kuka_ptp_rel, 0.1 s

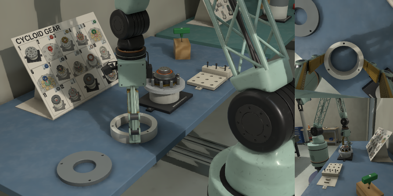R joints 82 25 143 0 12 -51, 95 -453 19, 0 0 -100, -52 -85 0, 149. Torso joints 31. Base. Camera 691 471 653, -52 -73 -44, -81 58 -2

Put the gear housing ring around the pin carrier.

PTP_REL {A1 0.03, A2 -0.14, A3 0.00, A4 0.06, A5 0.13, A6 -0.09}
GRIP(139.6)
